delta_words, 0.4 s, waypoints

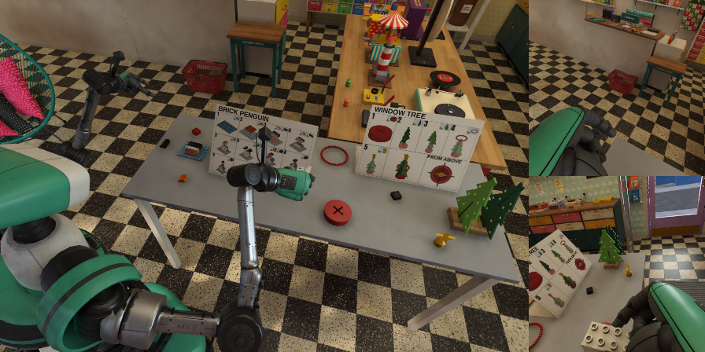R 106 593 515, 24 70 67, 95 0 -33, 14, tips 15 26 124, 15 65 125, 7 43 67, -10 40 61, -19 36 57. L -438 593 954, 61 70 37, 51 0 -86, 53, tips 15 -1 124, 15 -93 125, 6 -43 74, -9 -40 66, -22 -39 60. Base. Camera 929, 1 75 66, 100 -1 0

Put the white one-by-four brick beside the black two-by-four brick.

R away 1 tipaway 0 close 14t504532488i506469487m500500500r500500499l501500500 L down 1 away 1 tipaway 0 open 1t500501501i500500500m500500500r500500500l500500500 B492569446
